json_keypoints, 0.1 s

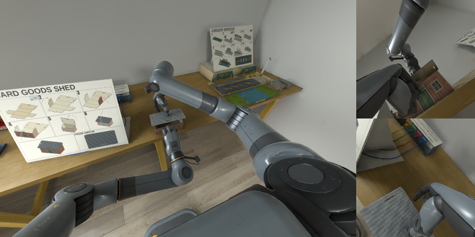R 592 -124 83, -40 -12 -91, 87 25 -41, 41, tips 17 7 124, 27 85 125, 6 44 73, -13 40 65. L 495 -125 45, 93 -1 -38, -38 0 -93, 0, tips 24 -44 81, 23 -47 124, 6 -44 75, -13 -40 67. Base. Head -21 46. Camera 125 -29 519, 65 -25 -72, -36 -93 0
{"right": {"points": [639.7, -109.1, 192.5, 565.5, -131.6, 96.0, 618.9, -116.0, 70.6], "thumb": [16.6, 6.6, 123.7], "index": [27.0, 84.6, 125.2], "middle": [5.6, 43.9, 73.3], "ring": [-13.1, 40.2, 65.3]}, "left": {"points": [383.9, -124.0, 90.1, 491.2, -124.7, 35.4, 498.7, -124.6, 53.9], "thumb": [23.8, -44.2, 80.5], "index": [23.5, -47.0, 123.7], "middle": [5.6, -44.2, 74.9], "ring": [-13.1, -40.4, 66.7]}, "base": [0.0, 0.0, 0.000], "head": [-0.368, 0.803]}

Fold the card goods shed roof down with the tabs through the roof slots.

{"right": {"points": [630.7, -109.1, 194.9, 563.4, -131.8, 93.6, 618.3, -116.4, 72.0], "thumb": [16.8, 6.1, 123.8], "index": [27.1, 84.4, 125.2], "middle": [5.6, 43.9, 73.2], "ring": [-13.1, 40.3, 66.0]}, "left": {"points": [385.8, -124.8, 90.0, 493.0, -125.5, 35.3, 500.6, -125.4, 53.8], "thumb": [23.8, -43.8, 79.9], "index": [23.6, -47.1, 124.2], "middle": [5.6, -44.3, 74.9], "ring": [-13.1, -40.1, 66.8]}, "head": [-0.365, 0.802]}
